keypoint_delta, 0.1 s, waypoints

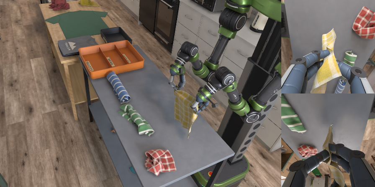R 255 838 1023, 6 93 -36, 93 7 35, 0, tips 0 -3 141, 12 4 144, -12 6 144. L 338 838 853, -14 99 8, -87 -9 -49, 0, tips 0 2 140, 12 -5 144, -12 -5 145. Base. Camera 1083, 4 65 76, 100 -5 0

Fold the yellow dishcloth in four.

R500522500504501504504501505t500519488i500484492m500483491 L501522500504501501504500501t500481489i500516492m500518490 B500500500
